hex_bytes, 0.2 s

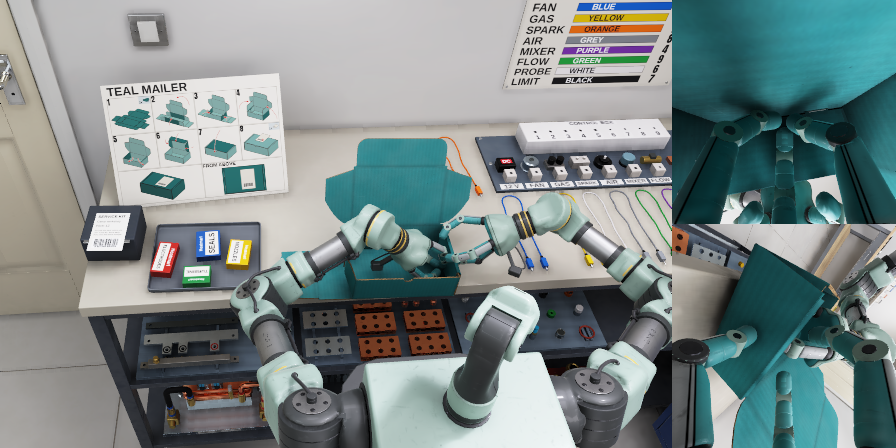R 303 1065 932, -89 45 -8, -45 -89 -5, 59, tips 0 -39 146, 31 18 146, -32 18 146. L 282 1119 932, 69 70 17, -47 25 85, 6, tips 0 12 147, 12 -4 147, -8 -4 147. Base. Camera 1977, 3 73 69, 100 -4 0

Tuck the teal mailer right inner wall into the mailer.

8027F9805800800800B478008107F68008008008008008007DF7F17FB800800800C908008008008027F480780E8057FC800800800
